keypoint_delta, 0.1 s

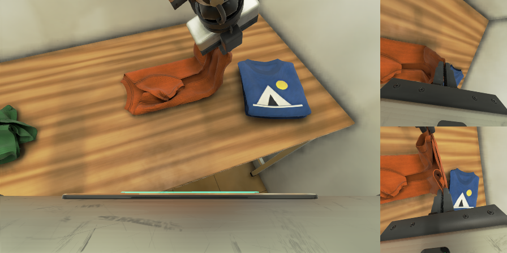R 81 271 340, 26 86 43, 86 -41 31, 3. L 31 272 474, 38 89 26, 84 -45 30, 4. Base. Head 0 63. Camera 1242, 0 89 45, 100 0 0

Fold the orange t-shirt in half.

R472497493502500498494504495 L471496493496504495504500498 B500500500
